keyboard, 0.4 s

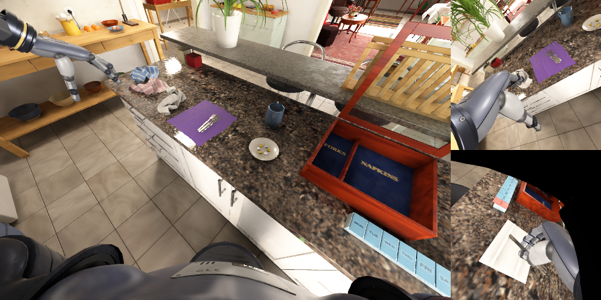R 735 371 -97, 1 100 0, -60 0 80, 5, tips 16 36 124, 21 58 125, 4 54 125, -13 51 122, -28 53 109. L -373 231 414, 0 100 0, -60 0 -80, 96, tips 15 12 123, 21 -106 124, 4 -106 125, -13 -107 122, -28 -104 102. Base. Head 6 52. Camera 485, 0 78 62, 100 0 0

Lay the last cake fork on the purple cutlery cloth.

R> a57 r26 w55 q1 x5
